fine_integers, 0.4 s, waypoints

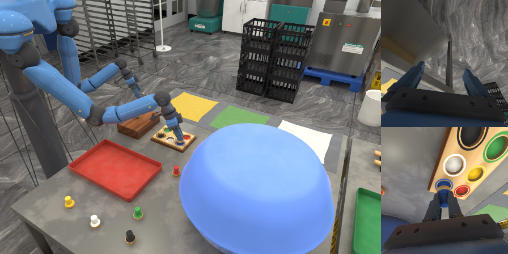R 688 -182 70, 33 2 -94, -6 100 0, 20. L 388 331 34, 37 6 -93, -17 98 0, 94. Base. Camera 749 -1204 846, -1 82 -58, 100 1 1
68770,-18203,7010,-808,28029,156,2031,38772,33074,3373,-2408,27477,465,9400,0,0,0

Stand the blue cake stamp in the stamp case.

69170,-18198,5610,-803,27976,160,0,38761,33146,3336,-2253,27590,441,9400,46,2,5
